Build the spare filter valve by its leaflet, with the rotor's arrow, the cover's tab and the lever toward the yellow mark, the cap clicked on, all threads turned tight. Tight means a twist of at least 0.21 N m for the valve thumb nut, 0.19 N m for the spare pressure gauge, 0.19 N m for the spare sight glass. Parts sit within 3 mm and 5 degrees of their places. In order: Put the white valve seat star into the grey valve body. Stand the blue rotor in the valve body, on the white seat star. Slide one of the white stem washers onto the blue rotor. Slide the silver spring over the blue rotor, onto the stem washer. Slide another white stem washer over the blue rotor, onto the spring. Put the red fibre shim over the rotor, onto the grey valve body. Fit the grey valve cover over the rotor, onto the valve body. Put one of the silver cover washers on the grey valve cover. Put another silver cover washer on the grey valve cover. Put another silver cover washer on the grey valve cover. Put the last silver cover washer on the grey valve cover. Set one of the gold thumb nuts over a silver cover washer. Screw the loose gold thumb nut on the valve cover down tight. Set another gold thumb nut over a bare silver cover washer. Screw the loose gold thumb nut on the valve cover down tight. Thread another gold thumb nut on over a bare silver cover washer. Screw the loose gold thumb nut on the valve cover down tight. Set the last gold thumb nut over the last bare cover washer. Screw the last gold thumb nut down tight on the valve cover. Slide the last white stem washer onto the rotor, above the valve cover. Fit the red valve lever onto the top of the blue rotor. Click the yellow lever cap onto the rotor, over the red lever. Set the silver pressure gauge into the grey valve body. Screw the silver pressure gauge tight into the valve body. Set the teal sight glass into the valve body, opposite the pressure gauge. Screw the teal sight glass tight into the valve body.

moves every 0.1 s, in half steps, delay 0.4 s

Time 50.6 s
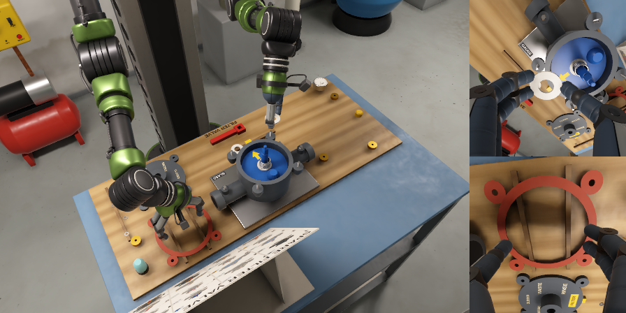C552 R456712358500600500414500449090t500446646i512553647m488553647e415635429 L518673410500600500477500403031t500524645i512475646m488476647e501645507

Lt500494499i500502500m500509498
Lt500495499i500501500m500508498
hold
L499502502
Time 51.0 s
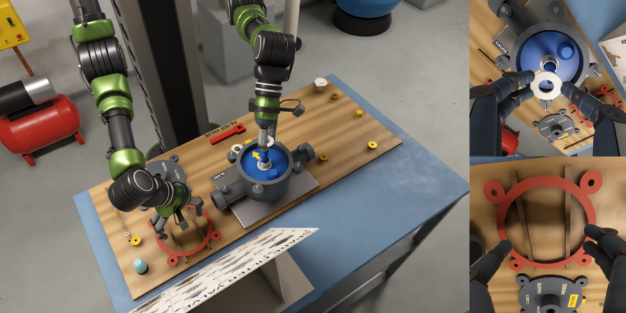C552 R455712358500600500414500449090t500446646i512553647m488553647e415635429 L513677396500600501475501403031t500524645i512476646m488476647e502641496

L500518500
L498534499
L499544502
L499544502
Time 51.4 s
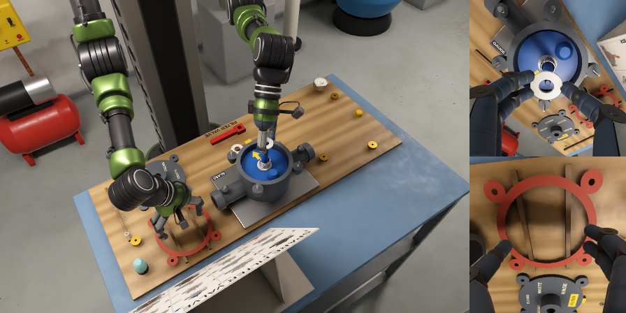C552 R455712358500600500414500449090t500446646i512553647m488553647e415635429 L513678395501600500475500403031t500525645i512476646m488476647e502641496

L499544504
L499542502
L500542504
L501540503
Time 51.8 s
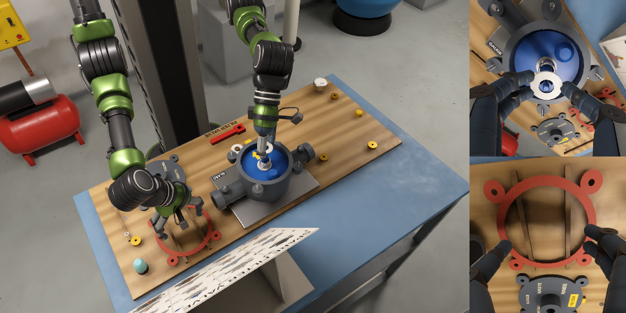C552 R455712358500600500414500449090t500446646i512553647m488553647e415635429 L512683395501600500475500403031t500525645i512476646m488476647e501641496

L501526503
hold
hold
hold
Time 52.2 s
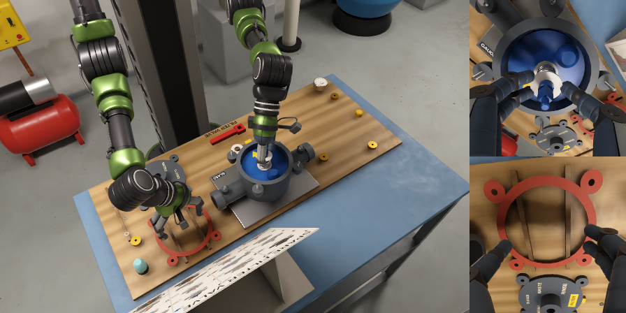C552 R455712358500600500414500449090t500446646i512553647m488553647e415635429 L512691395501600500474500403031t500525645i512476646m488476647e501642497

L499498504502500501500t500497499i500501500m500504499
Lt500499500i500501500m500501500
Lt500502500i500498500m500498500
L501494503t500503500i500497500m500497500
L501476503t500504500i500495500m500496500
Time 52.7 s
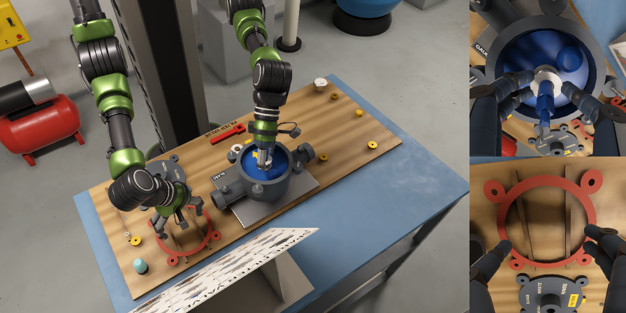C552 R455712358500600500414500449090t500446646i512553647m488553647e415635429 L512695395501600500475500403031t500525645i512476646m488476647e501642497

L501454503t500505500i500495500m500495500
L499434502
L499426502t500503500
L499430502
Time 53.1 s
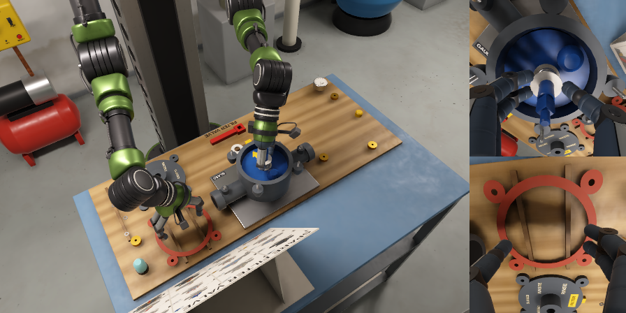C552 R455712358500600500414500449090t500446646i512553647m488553647e415635429 L512694395500600501475501403035t500527645i512474646m488474647e501642497

L501444503
L501466503
hold
hold
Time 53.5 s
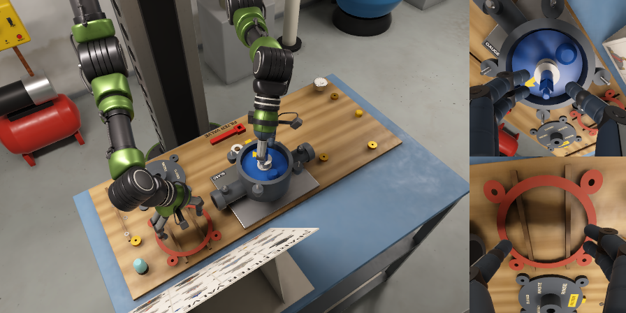C552 R455712358500600500414500449090t500446646i512553647m488553647e415635429 L512684395500600501475501403044t500531645i512470646m488470647e501641496

hold
R500518506498502499500
R499540508
R499552508
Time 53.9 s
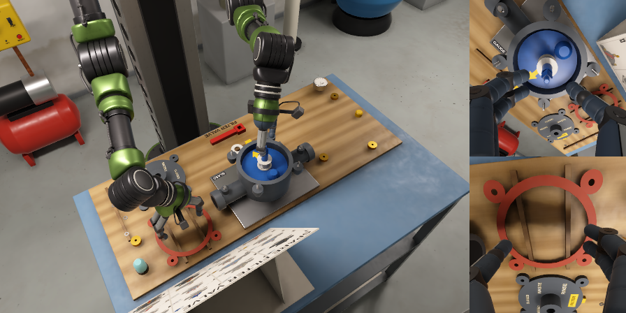C552 R455712358500600500414500449090t500446646i512553647m488553647e415635429 L512677395500600501475501403045t500532645i512469646m488469647e502641495

R500548504t500496500i500505500m500505500
R501530503t500495500i500506500m500506500
R501514503t500495500
hold
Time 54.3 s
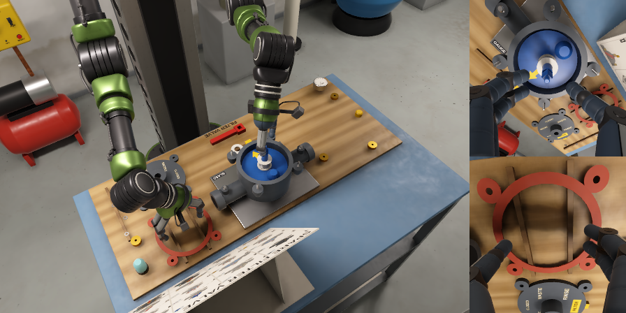C552 R455717359500600500414500449090t500446646i512553647m488553647e415635429 L512677395500600501475501403045t500532645i512469646m488469647e502641495

hold
R499502504501500498500i500502499m500502499
hold
Rm500503499
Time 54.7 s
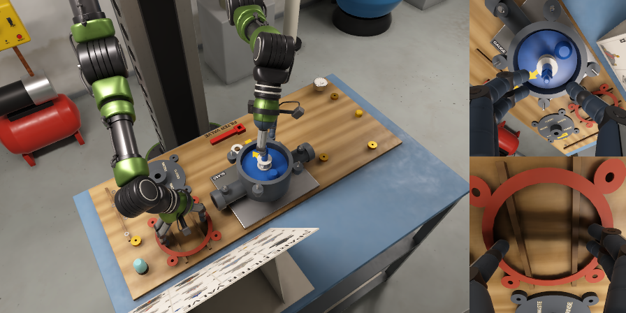C552 R456722359500600500414500450099t500441646i512557647m488557647e416633427 L512677395500600501475501403045t500532645i512469646m488469647e502641495

Rt500497500i500503500
Ri500503500
Rt500497499m500503500
Rt500496499
Rm500504500
hold
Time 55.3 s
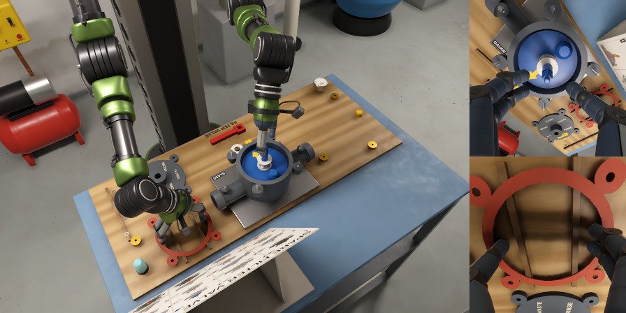C552 R456722359500600499414500449099t500442646i512558647m488558647e416633427 L512677395500600501475501403045t500532645i512469646m488469647e502641495

Rt500495499i500504500
Ri500504499
hold
Rt500494498
Rm500505499
Ri500505499
Rt500493499
hold
hold
Rm500506499
Rt500492498
Ri500506499
hold
Rt500491498m500507499
hold
hold
Rt500490498i500507499
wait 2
R502466505t500489498m500508499 L526508510498496499500t500499500m500501500
R504430506 L553520519498494499500t500492498i500506499m500507498
R515396510i500508498 L584532532500490500500t500497500i500503500m500504500
R525386519m500509498 L601538538499488502500t500493499i500505499m500506499
R539388531t500489497i500509498 L612544543500486500500t500485496i500512497m500512497
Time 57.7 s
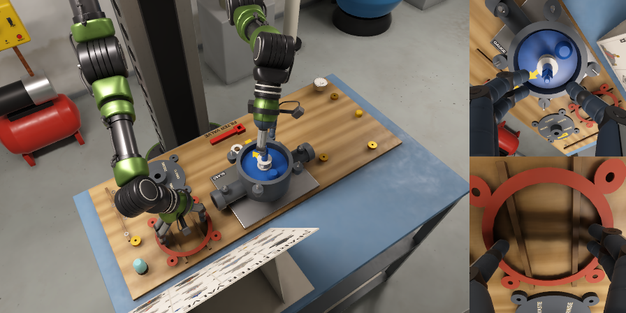C552 R456722359500600499414500450099t500441646i512558647m488558647e416633427 L512677395500600501475501403045t500532645i512469646m488469647e502641495

R553394539m500510497 L617546542498486499500t500497500i500502500m500502500
R568406546 L617546541498486499500t500504501i500498501m500497501
R577418550i500510498 L617546541498486499500t500509503
R584428555m500511498 L615544542500486500500i500497501
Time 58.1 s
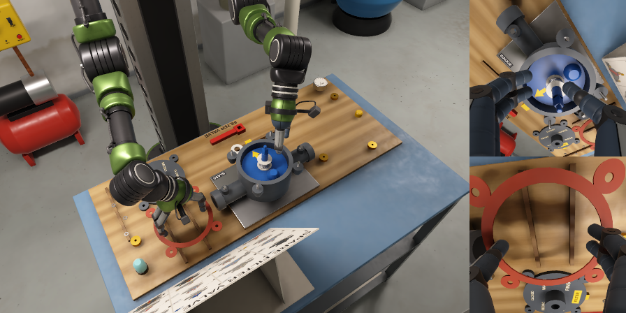C552 R458707360501600499414500449099t500441646i512557647m488557647e415637433 L525682399500600501480501402036t500527645i512473646m488474646e505642498

R588436559m500511497 L615544542501486498500
R591440562t500488496i500511497 L615544542501486498500
R591442562m500511497 L615546542499486497500
R594446561 L615544542498486499500
